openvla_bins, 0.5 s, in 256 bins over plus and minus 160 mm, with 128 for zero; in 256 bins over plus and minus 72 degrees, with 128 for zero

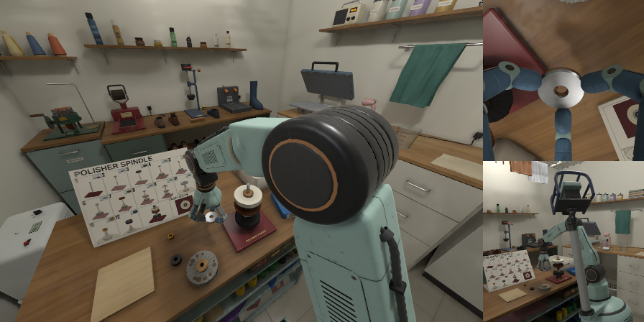R -113 206 592, 0 84 54, -84 -30 45, 41, tips 0 -31 133, 23 13 133, -24 13 133. Base. Camera 613, 0 -84 -54

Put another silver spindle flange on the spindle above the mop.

137 53 84 128 132 130 47 128 128 128 128 128 128 128 128 128 128 128 128
